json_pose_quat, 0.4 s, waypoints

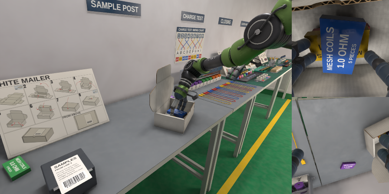R 364 -244 209, 33 23 -91, 13 95 29, 113, tips 0 -66 145, 12 64 147, -12 65 147. L 577 32 54, 17 -2 -99, 10 99 0, 76, tips 0 46 146, 12 -52 147, -12 -44 147. Base. Camera 297 755 432, 51 -78 -37, -83 -55 0
{"right": {"position": [0.364, -0.244, 0.209], "rotation": [0.159, 0.089, 0.974, 0.134], "gripper": 0.113, "thumb": [0.000, -0.066, 0.145], "index": [0.012, 0.064, 0.147], "middle": [-0.012, 0.065, 0.147]}, "left": {"position": [0.577, 0.032, 0.054], "rotation": [0.086, 0.050, 0.995, -0.004], "gripper": 0.076, "thumb": [0.000, 0.046, 0.146], "index": [0.012, -0.052, 0.147], "middle": [-0.012, -0.044, 0.147]}, "base": [0.000, 0.000, 0.000]}

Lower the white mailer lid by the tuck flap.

{"right": {"gripper": 0.114, "index": [0.012, 0.065, 0.147]}, "left": {"position": [0.577, 0.032, 0.073], "rotation": [0.088, 0.049, 0.995, -0.019], "gripper": 0.075, "index": [0.012, -0.046, 0.146], "middle": [-0.012, -0.045, 0.147]}}
